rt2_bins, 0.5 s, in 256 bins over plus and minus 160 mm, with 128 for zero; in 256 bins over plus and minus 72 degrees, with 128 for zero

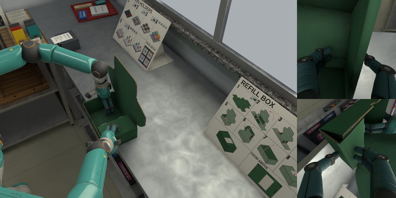R 557 -131 77, 50 56 -66, 25 63 73, 35, tips 0 -26 144, 12 27 146, -12 25 145. L 609 97 22, -1 6 -100, -1 100 6, 72, tips 0 45 145, 12 -44 147, -12 -45 147. Base. Camera 333 -738 948, 37 59 -72, 84 -54 0

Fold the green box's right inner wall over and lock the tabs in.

0 135 136 122 88 137 150 183 128 128 129 128 131 128 128 128 129 128 128 128 128 128 128 101 128 128 128 128 128 128 128 128 128 128 128 128
